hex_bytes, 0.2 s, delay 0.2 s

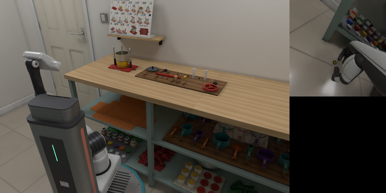R -607 1453 1411, 1 100 0, 63 0 78, 17, tips 24 39 154, 25 92 156, 9 62 105, -14 57 93, -30 56 84. Base. Camera 1495, -1 48 88, 100 3 0

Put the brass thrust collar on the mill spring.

7FC83C80A7F3802801E648038187E780B7CF7E68017FF7DA8018007DB80B8007DA800800800
